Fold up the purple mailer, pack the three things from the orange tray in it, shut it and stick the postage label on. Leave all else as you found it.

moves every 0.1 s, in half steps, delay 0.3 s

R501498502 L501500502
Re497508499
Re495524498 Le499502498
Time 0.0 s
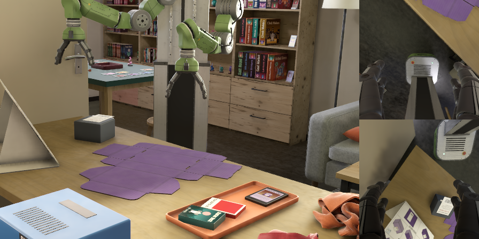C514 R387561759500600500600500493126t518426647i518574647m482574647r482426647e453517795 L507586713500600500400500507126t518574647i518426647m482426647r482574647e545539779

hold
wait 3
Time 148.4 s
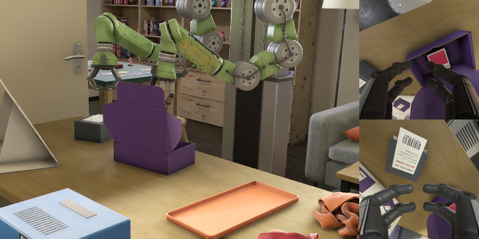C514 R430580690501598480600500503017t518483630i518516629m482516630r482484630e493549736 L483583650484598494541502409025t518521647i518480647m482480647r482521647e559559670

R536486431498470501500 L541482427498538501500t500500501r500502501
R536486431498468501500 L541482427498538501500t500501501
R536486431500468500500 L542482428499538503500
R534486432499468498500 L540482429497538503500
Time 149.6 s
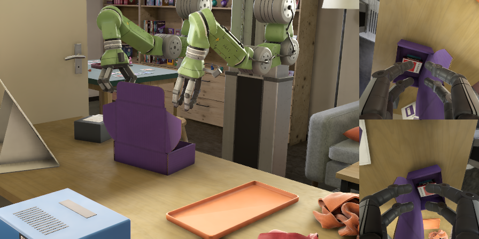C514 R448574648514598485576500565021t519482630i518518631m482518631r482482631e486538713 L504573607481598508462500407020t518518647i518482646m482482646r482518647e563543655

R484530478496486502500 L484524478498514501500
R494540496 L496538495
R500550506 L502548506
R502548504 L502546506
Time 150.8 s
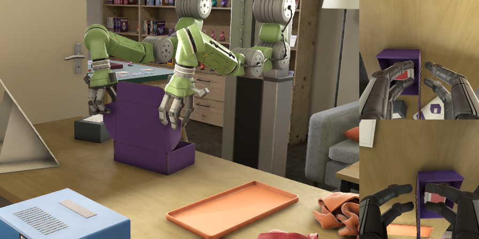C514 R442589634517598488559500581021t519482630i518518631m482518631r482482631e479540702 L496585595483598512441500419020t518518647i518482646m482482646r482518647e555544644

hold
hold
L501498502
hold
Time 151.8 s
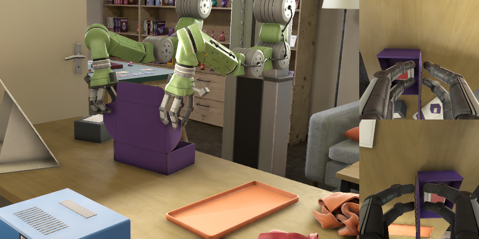C514 R442588635517598488559500580012t519487631i518514631m482514631r482486631e479541702 L496584595483598512442500419013t518514647i518485646m482485646r482514647e556544644

Rt500504500i500495500m500495500r500505500 L503500503500496500500t500494499i500504500m500505500r500494499
R503498503500504500500t500504500i500495500m500495500r500505500 L503500503500496500500i500504500m500505500r500494499
R503498503500506500500t500501499i500498499m500497498r500503498 L503498503500496500500t500500499i500504500m500500501r500496500
R505500502t500504496i500493495m500491494r500508494 L503498503500494500500t500494497i500508496m500508496r500493496
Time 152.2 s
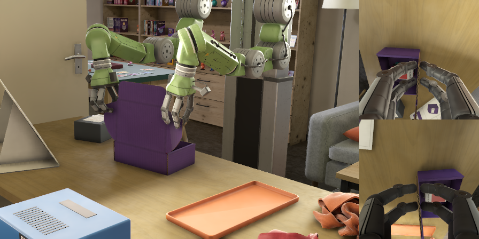C514 R442588635516598487563500578004t519490631i518509631m482509631r482491631e479541703 L497584595482598511445500416003t518508647i518489646m482489646r482509647e556545645

R506500504500512500500t500507494i500488491m500486490r500513490 L504500505500488500500t500487493i500516491m500517491r500484491
R509498505500526500500t500508494i500487491m500485490r500514490 L504500509500476500500t500481490i500522487m500525486r500478486
R510498509500534500500 L505498513500466500500t500482491m500523488r500479488
R510496509500538500500i500488492e512512514 L504496516500462500500i500521489
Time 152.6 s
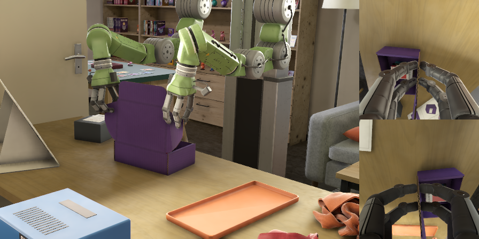C514 R443588635516598487565500576000t519491630i518506630m482508630r482493630e480542703 L497584595482598511449500414000t518507647i518492646m482490647r482506646e556545645

R512496508500540500500 L504496516500460500500
R512498508500540500500 L502498514500460500500m500523488
R511500506500538500500 L502500514500460500500
R512500504500538500500 L500498515501460502500
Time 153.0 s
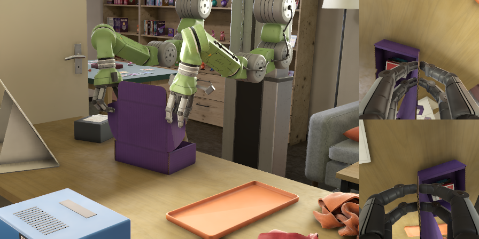C514 R444588636512598483582500557000t519492630i518506629m482507630r482493630e482545706 L498584597480598506470500405000t518506646i518492645m482491646r482505645e558549648

R512498504500540500500 L500498515501460502500
R514498503500540500500 L500498515500462500500
R514498503500540500500 L498498516500462500500
R514498503500538500500 L496498517500460500500
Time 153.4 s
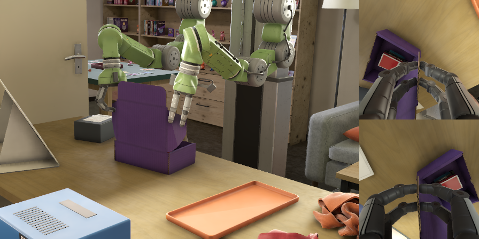C514 R446588637507598480595500533000t519492630i518506629m482507630r482493630e486549709 L498584599479598500499500400000t518505646i518492645m482492646r482505645e560553651

R514498503498538501500 L496498517501460502500
R514498503498540501500 L495498515499460503500
R514498503498540501500 L497498514499462503500
R513498501496538502500 L498500516497462503500e504508516
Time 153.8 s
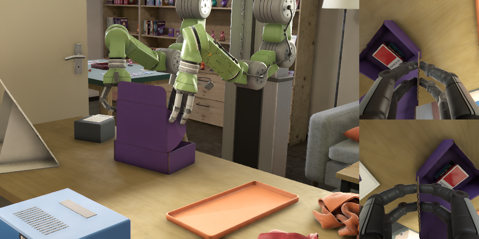C514 R448588637501598479600500505000t519492630i518506629m482507630r482492630e489552711 L498584602480598494526499404000t518505646i518492645m482492646r482505645e561556654

R513500501496538502500 L498500516497460503500
R514500503496538502500 L496500517497460503500
R514500503494538502500 L497500514498462505500
R514500503493538503500 L498502516496464506500
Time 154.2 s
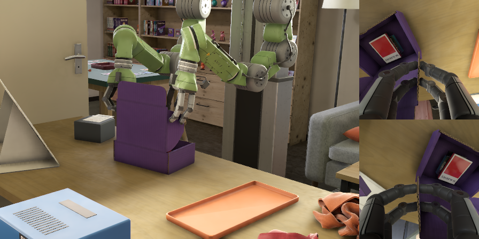C514 R451589638494597478597500477000t519492630i518506629m482507630r482492630e492555712 L498585604481597487552499415000t518505646i518492645m482492646r482505645e562558657

R515502505491538504500 L501504519493464509500
R516504508484536504500 L502506521490464513500
R517506510481534506500 L505506522489466515500
R517506510482532508500 L505508522487466516500
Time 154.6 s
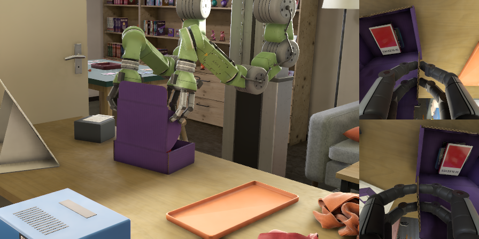C514 R453589638486596476587500451000t519492629i518506629m482507630r482493630e496559714 L497585607482596479573499432000t518505646i518492645m482492646r482505645e562561660

R516508513482530508500 L505510522485468517500
R516510513478528509500 L507514523483472516500
R516516517475518513500 L514520524479482517500
R516522524473506518500 L520528528474494522500
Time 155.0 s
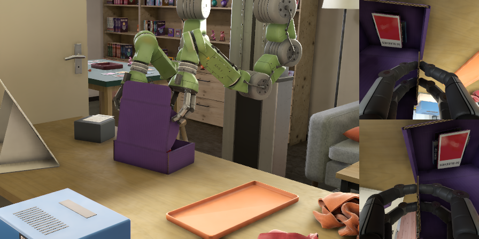C514 R456590639475592469573497432000t519492629i518506629m482507630r482493630e501565720 L497586611478592467587503452000t518505646i518492645m482491646r482504645e567567666

R519528529470498521500t500507496i500489494m500485490r500515490 L525534529470504521500
R519532529470494521500 L524540527469506519500
R515536526472492522500 L523542525471506519500t500484491m500524487r500481490
R514538522476492521500 L520546522475508517500
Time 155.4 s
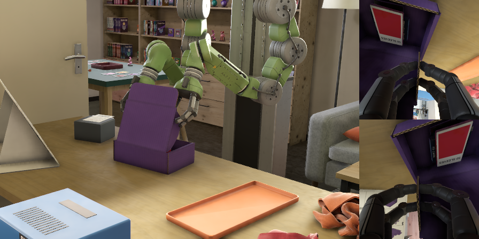C514 R459594642463582456567491427000t519492630i518506630m482507630r482493630e508572733 L500590616470581450591509459000t518505646i518492645m482491646r482504645e579574674

R511532517483492516500 L516540517481508512500
R506520510490496508500i500488492 L510526509492504506500
Ri500488491r500515490
hold
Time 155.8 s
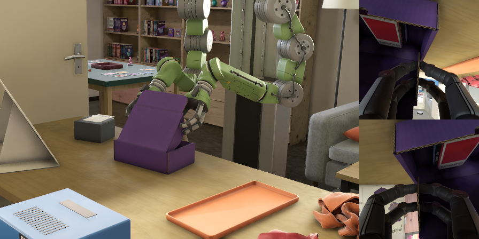C514 R462600647454565440573489432000t519492630i518506631m482507630r482492630e516577753 L503596620457565437587511452000t518506646i518492646m482491646r482504645e599576681

Rm500486491 L503510501503500497500
hold
hold
R500502500506496500500t500504497i500494496m500493496r500508496
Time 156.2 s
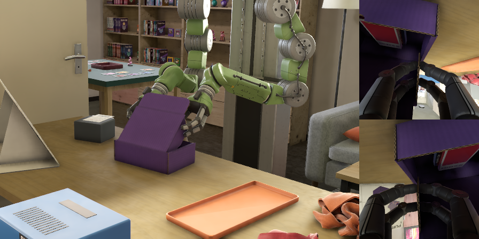C514 R463601648453562437574488434000t519492630i518506630m482507630r482492630e518578758 L504598621454561435586512450000t518506646i518492646m482491645r482504645e605576682

R497500499512490502500t500500499i500499500m500499500r500501500
R496498500513488505500t500499500i500501500m500501500r500499500
R495496498511488506500t500498500i500502500m500502501
R497494497511490506500t500498499i500502499m500503500r500498500
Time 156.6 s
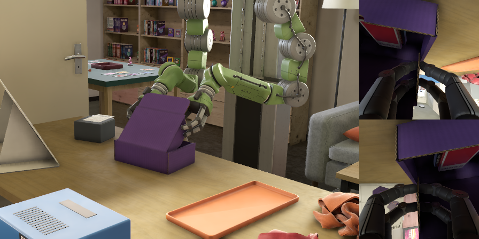C514 R463601648454563437575490435000t519492630i518506631m482507629r482492630e518578758 L504598621454561435586512450000t518506646i518492646m482491645r482504645e605576682

R500490500511490506500t500498499i500503499m500503500r500498500
R510478513t500492500i500510500m500509500r500491500
R518466527t500491500m500508501r500490500
R515460535t500494500r500492500 L503508501
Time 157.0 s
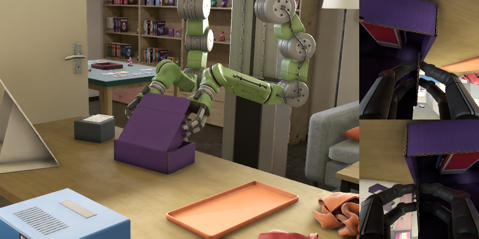C514 R462600648456566439580499441004t519488631i518508630m482509630r482490630e517577756 L504598621454561435586512450000t518506646i518492646m482491645r482504645e605576682

R505466537t500499500r500498500
R479478543 Lt501483491r500482491
R455486547m500501500
R448486546504500498500t500501500
